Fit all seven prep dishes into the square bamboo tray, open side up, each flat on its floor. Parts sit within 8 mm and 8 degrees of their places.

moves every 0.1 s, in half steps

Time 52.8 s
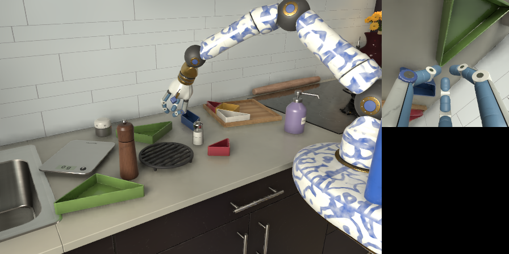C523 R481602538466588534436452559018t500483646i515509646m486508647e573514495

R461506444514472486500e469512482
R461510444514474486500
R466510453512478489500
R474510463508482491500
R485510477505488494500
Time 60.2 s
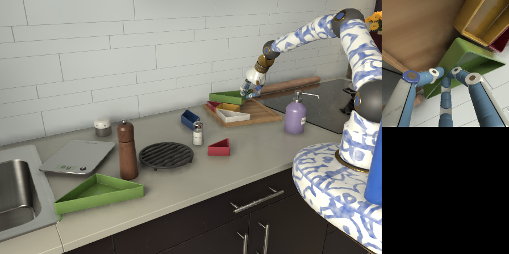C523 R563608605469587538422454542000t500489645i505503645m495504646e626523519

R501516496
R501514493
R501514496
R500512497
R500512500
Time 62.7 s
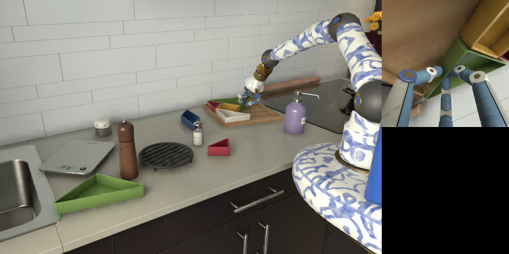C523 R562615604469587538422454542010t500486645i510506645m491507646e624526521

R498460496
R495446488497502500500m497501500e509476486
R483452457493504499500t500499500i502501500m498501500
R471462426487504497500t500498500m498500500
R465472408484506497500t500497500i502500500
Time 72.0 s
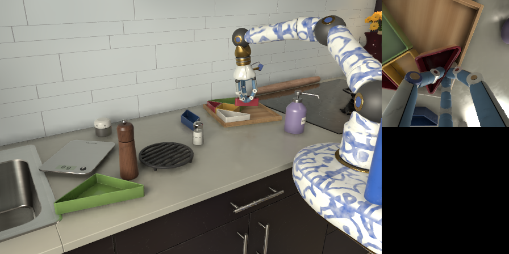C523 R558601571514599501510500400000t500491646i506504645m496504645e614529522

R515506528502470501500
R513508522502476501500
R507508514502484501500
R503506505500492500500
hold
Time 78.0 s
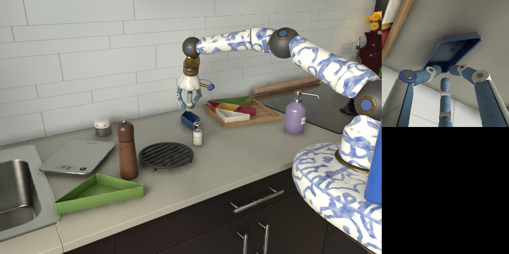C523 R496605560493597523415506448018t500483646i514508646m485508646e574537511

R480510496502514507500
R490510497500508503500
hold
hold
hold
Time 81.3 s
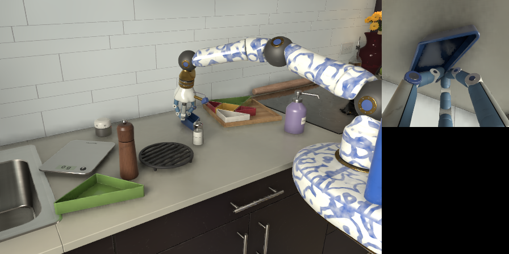C523 R492615559491596525411504454000t500490646i504504646m494504645e571543511

R508468499500492500500
R520458501500484500500
R539456504500474500500
R556462505500468500500
R567470504500466500500
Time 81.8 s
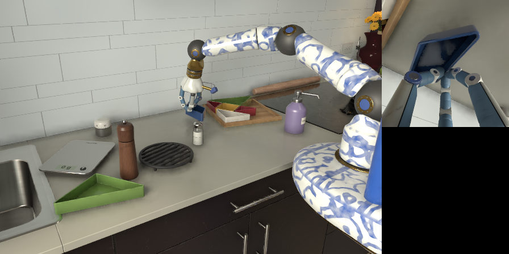C523 R499606560486596523422504438000t500490646i504504646m494504645e582533515

R574476505500466500500e589466525
R576480506500464500500
R575484507498464499500
R576486506498464499500
R576488506500464500500
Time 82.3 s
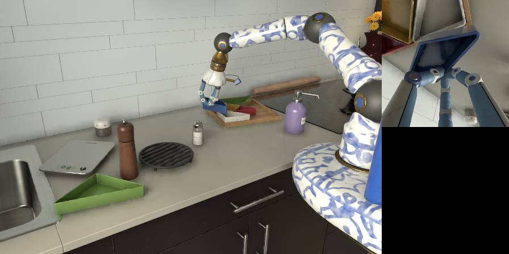C523 R520601561480596517447504416000t500490646i504504646m494504645e606526519

R577488507500464500500
R577490507500466500500e580504507
R576494506500466500500e579510506
R576496506500464500500
R579496506498464499500
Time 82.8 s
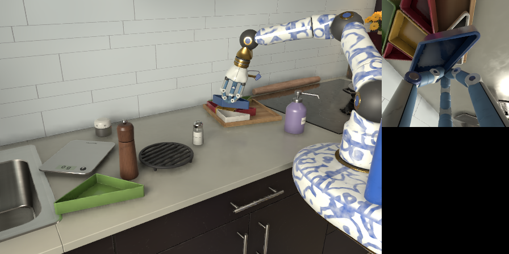C523 R541599562475596510478504403000t500490646i504504646m494504645e628526520

R579498506498464499500
R576500506500464500500
R575502507500464500500
R573504506501466498500
R569506505501468498500
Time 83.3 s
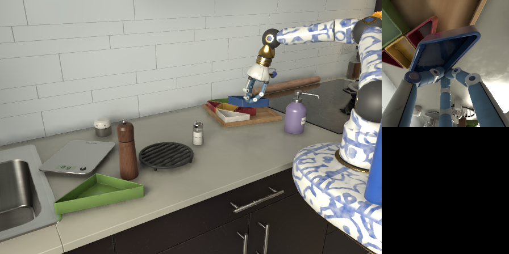C523 R562600563474596501511504401000t500490646i504504646m494504645e646530518

R560508503500472500500e542526496
R549510504500476500500
R530510504500484500500
R514508502501490498500
R506504499
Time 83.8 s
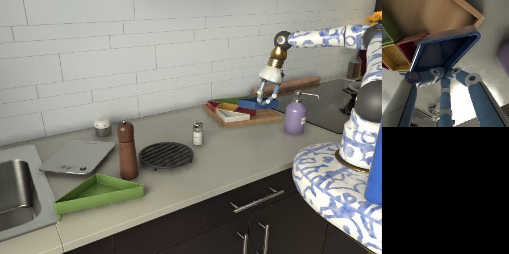C523 R573603564474596495531504405000t500490646i504504646m494504645e653535518

hold
hold
R500502497500498500500
R499508494501496498500
R499512494
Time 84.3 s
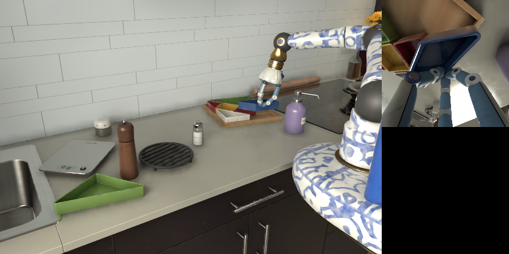C523 R573604563475597495533504406000t500490646i504504646m494504645e653535518

R501512496501498498500
R503514497
R498516499
R492516504
R488516505
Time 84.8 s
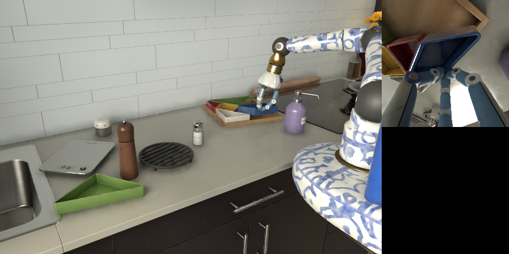C523 R572609563476597495533504406000t500490646i504504646m494504645e653537519

R492516504
R497514500
R500512500
R500514500
R500514497
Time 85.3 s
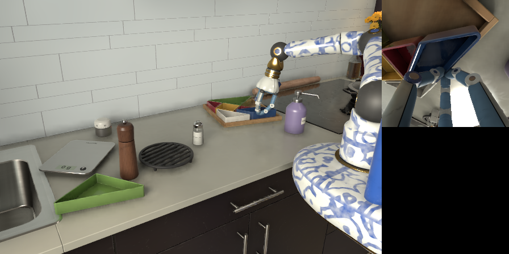C523 R571613564476597495533504406000t500490646i504504646m494504645e651539520

R501512496
R503508497
R501504498
hold
R501500498
hold
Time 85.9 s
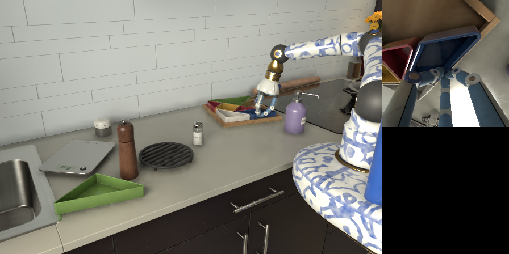C523 R571615563476597495533504406000t500490646i504504645m494504645e652539520

R500500500
Rt500520488i477485480m524486481
Rt500507497i491495495m509495495
R500502500t500499500i501500500m499500500
Rt500499500i501500500
Rt500498499i501500499m499500499
Rt500498499i502501499m499501499
Rt500495500i506503500m495502500
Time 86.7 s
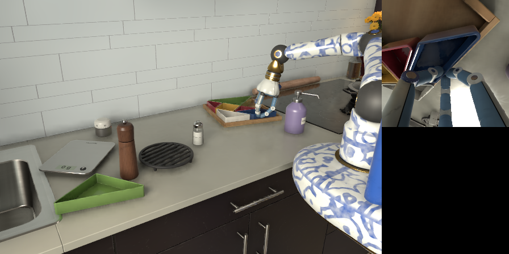C523 R571615563476597496533504406006t500487646i507506646m492505645e652539520

Rt500494501i508503501m495503501
Rm495503501
Rt500499500
R500498500t500501500m498501501
R500490500i501500500
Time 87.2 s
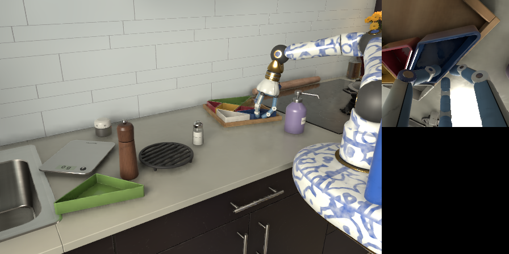C523 R571615563476597496533504406018t500483646i514508647m486508646e652539520

R500478500
R500464497498504499500e501488496
R498450493498510499500
R488444477497520500500
R478448458494528501500
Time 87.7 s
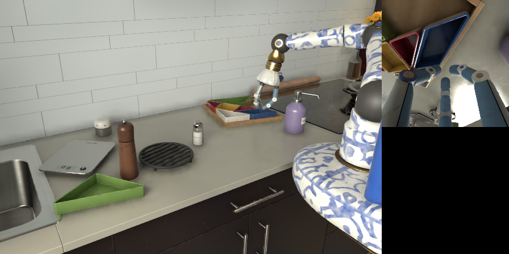C523 R569603559475597497522503403018t500483646i514508647m486509647e652533517

R471456444493534499500
R466468435493536499500
R462476430492536501500
R462480430492534501500e487458478
R461484428492534501500e482458477
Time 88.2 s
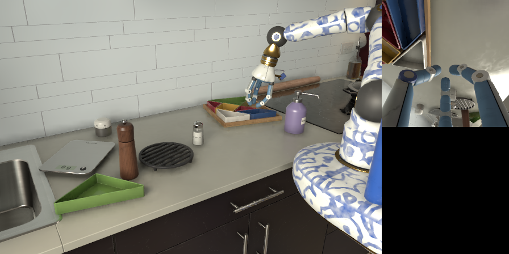C523 R560596541475597500489497401018t500483646i514508647m486509647e649519511

R461488428493536502500e476456475
R461490428493536502500
R458490429492534501500
R455492429492534501500
R457496430493536502500
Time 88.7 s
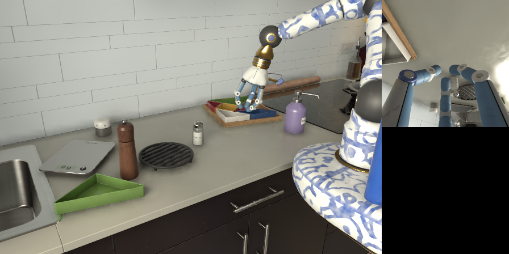C523 R548594522474597503456491411018t500483646i514508647m486509647e639506503

R457496430492536504500
R454496430492536504500
R453498432492534504500
R453498432492534504500e446470468
R453500435492534504500
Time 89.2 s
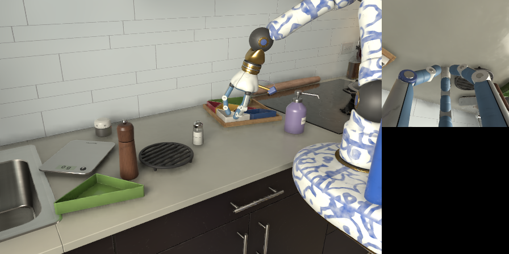C523 R535593503473596506429485431018t500483646i514508647m486509647e625495493

R450502435492536504500
R449502434492536504500
R450500435492534504500
R449502436492534504500
R446504437492536504500
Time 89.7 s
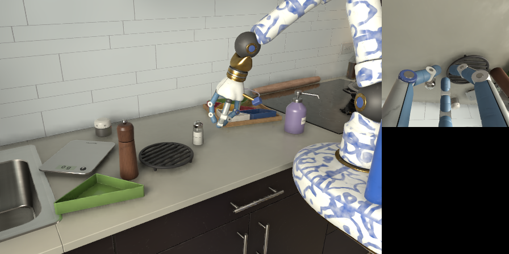C523 R521594485472596509411478460018t500483646i514508647m486509647e608489482

R445504438492536504500
R445504438492534504500e444508482
R443506440493534505500e443512484
R442506441492536506500e443512481
R442506441492536506500e441514480
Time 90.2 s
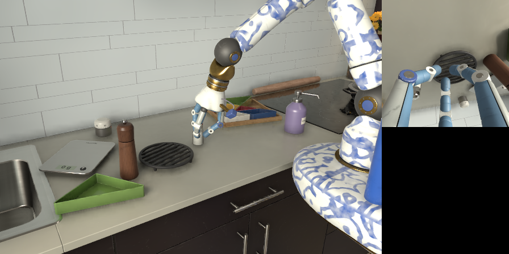C523 R505595469472595512404472494018t500483646i514508647m486509647e591491476

R442506441493536505500
R441506443492536506500
R440506444492534506500
R440508447492534506500
R438508446494536508500
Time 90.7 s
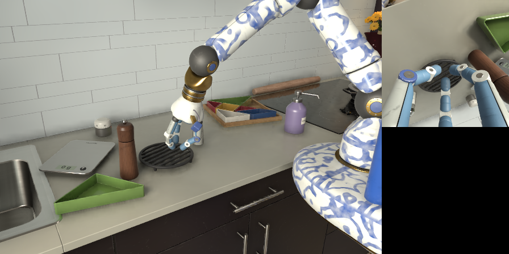C523 R488597454471595515409468528018t500483646i514508647m486509647e574498469

R439508449494534508500
R437508450494534508500
R436510452492534509500e445540469
R436510452492534509500
R436510452492534509500
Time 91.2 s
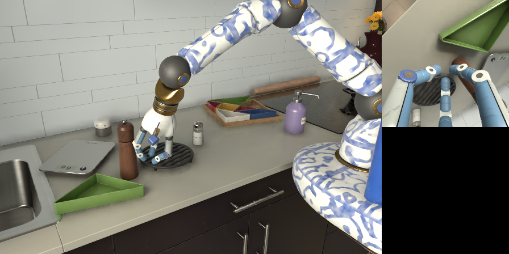C523 R470600441471594519426465558018t500483646i514508647m486509647e558508460

R434510451492534509500
R433512452492534509500
R432512456492534509500
R434514458492534509500
R435514459492532509500
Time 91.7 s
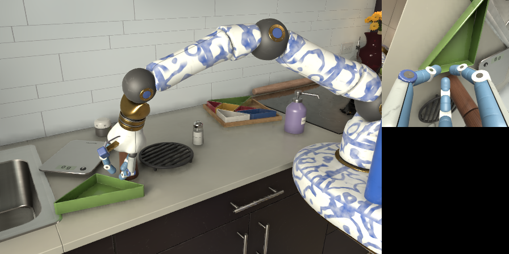C523 R452603428471593521451466581018t500483646i514508647m486509647e545525445

R444514467494528510500
R456514474495522509500
R473512483498514506500
R485510493499508504500
hold
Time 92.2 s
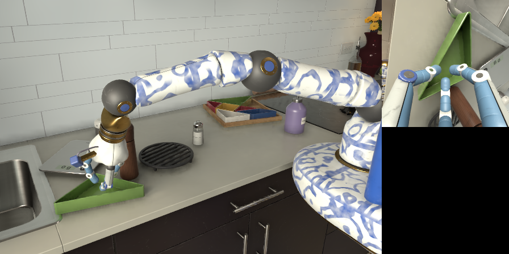C523 R443606423469592523466467588018t500483646i514508647m486509647e539542434

hold
R500498500
hold
R500502500
R497508500
R494516498499500502500
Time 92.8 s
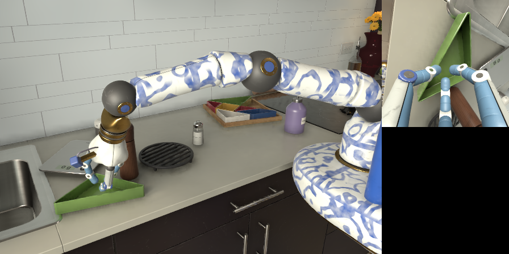C523 R443607423469592523466467588018t500483646i514508647m486509647e539543434

R495522496
R498524499
R500524500
R500524500
R500518500
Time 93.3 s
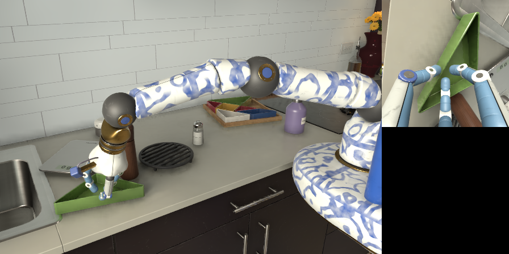C523 R442614422468592523466467588018t500483646i514508647m486509647e538546434

R500512500
hold
hold
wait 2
Rt500502500i497498500m503498500
Rt500505500i495497500m505497500
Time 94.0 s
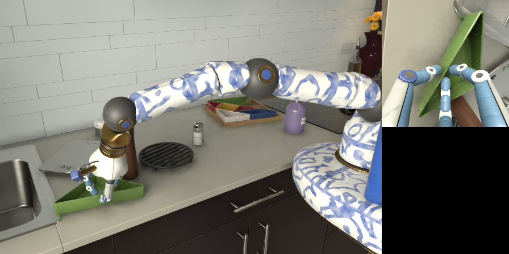C523 R442615422468592522466467588016t500484646i513508647m487508647e538546434

hold
Rt500505500i495497500m505497500
Rt500499500i495497500m505497500
Ri495497500m505497500
Ri494496499m501499499
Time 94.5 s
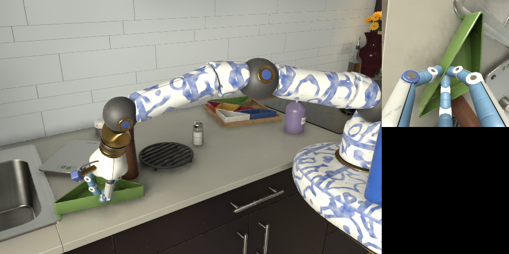C523 R442615422468592522466467588006t500486647i508505648m493504648e538546434

Rt500512495i487492491m513492491
Rt500523488i476485479m524486480
Rt500530481i469482468m532482469
Rt500527482i470482470m531482471
R500490500m531482471
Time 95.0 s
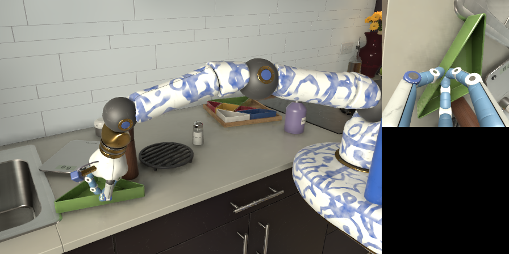C523 R442615422469592522466467588000t500490645i504504646m494503646e538546434

R503478500
R507462498500500500500
R515446494
R523430482
R529420472e518448500
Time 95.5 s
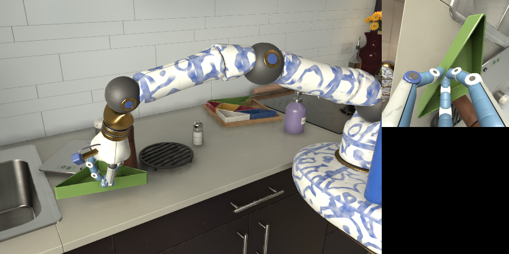C523 R446602419468592522466467588000t500490645i504504646m494503646e541538434

R532418464
R533418460
R534416463
R532414472
R528410492
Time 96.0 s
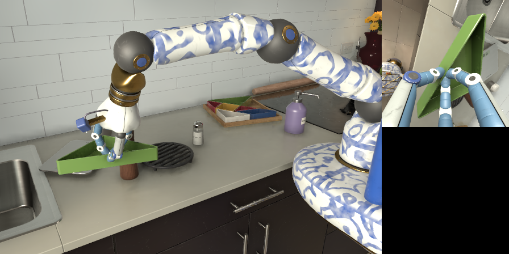C523 R454581411468592522466467588000t500490645i504504646m494503646e547525432

R521410512
R515416536
R508428553
R502446557
R499462548
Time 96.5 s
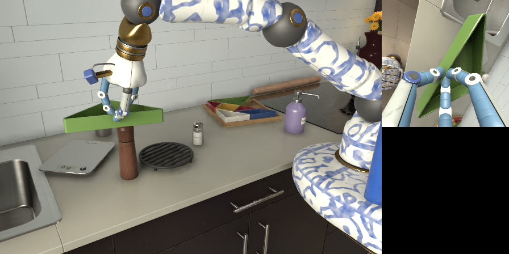C523 R457560422469592522466468588000t500490645i504504646m494503646e551516436

R497474534
R499484520
R501492511
hold
hold
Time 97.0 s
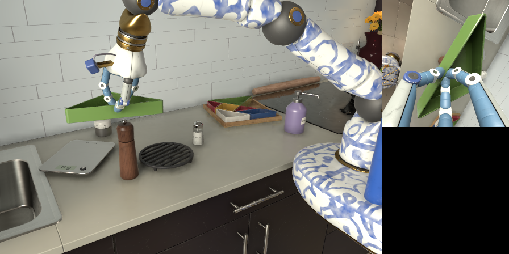C523 R457558426469592522466467588000t500490645i504504646m494503646e551516438

hold
B500498500
B500492500
B500483500
R504496501 B500474500
B500465501
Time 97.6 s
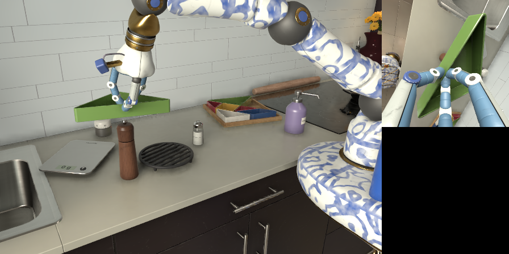C523 R462558429469592522466467588000t500490645i504504646m494503646e557516442

B500458501
B500452501
B500447500
B500442500
B500439501
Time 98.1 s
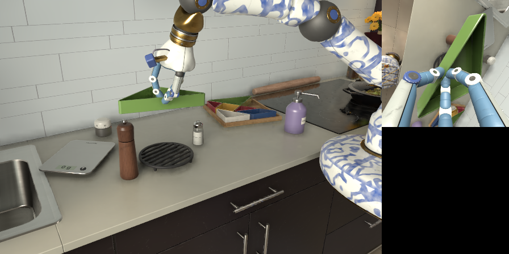C523 R486558443469592522466467588000t500490645i504504646m494503646e580516456

B500437501
B500436501
B500436501
B500439501
B500441501
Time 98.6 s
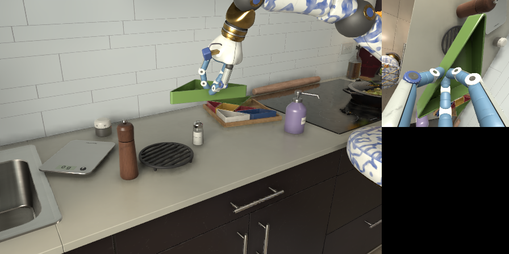C523 R516558460469592522466467588000t500490645i504504646m494503646e610516473

B500446501
B499451500
B499457500
B500465500
B500473501
